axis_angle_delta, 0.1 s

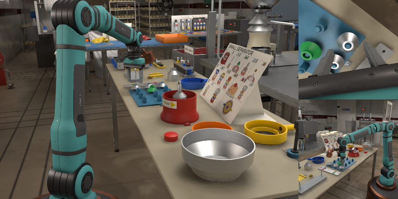R 591 377 60, 0 0 -100, -40 91 0, 67. Camera -234 -986 445, 53 79 -30, 83 -56 -3

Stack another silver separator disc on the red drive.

position: 0.0 0.0 -0.2; rotation: 0.70 -0.70 -0.12 0.1
